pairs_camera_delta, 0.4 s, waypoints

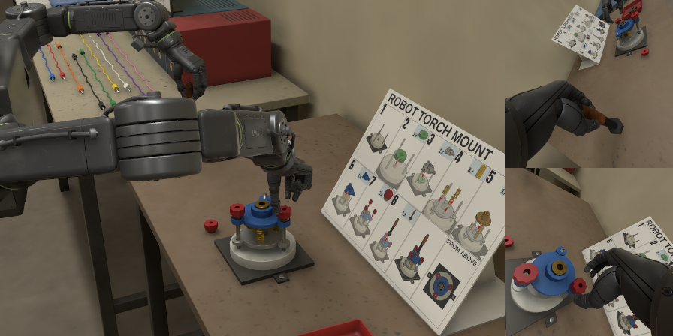R 59 60 1140, 3 89 46, 50 -41 76, 42, tips 13 12 105, 20 66 106, 5 67 106, -8 34 56, -18 33 50. L -149 -175 1493, 2 89 46, -90 -18 39, 15, tips 11 -24 104, 17 -53 106, 3 -51 105, -10 -45 102, -23 -46 92. Base. Camera 715, -2 -89 -46

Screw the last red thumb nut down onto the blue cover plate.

R: position x=-7 y=-5 z=+4 rotation rx=-0.1 ry=+0.9 rz=+0.5 grip=+7 thumb thumb_x=+0 thumb_y=-4 thumb_z=+0 index index_x=+0 index_y=+4 index_z=+0 middle middle_x=+1 middle_y=+4 middle_z=+0 ring ring_x=+0 ring_y=+0 ring_z=+0 little little_x=+0 little_y=+0 little_z=-1 | L: position x=+0 y=-1 z=-1 grip=-15 thumb thumb_x=+3 thumb_y=-14 thumb_z=-4 index index_x=+1 index_y=+14 index_z=-5 middle middle_x=+0 middle_y=+2 middle_z=-1 ring ring_x=+0 ring_y=+0 ring_z=+0 little little_x=+0 little_y=+0 little_z=+0 | base forward=+0 left=+0 turn_left=+0.0
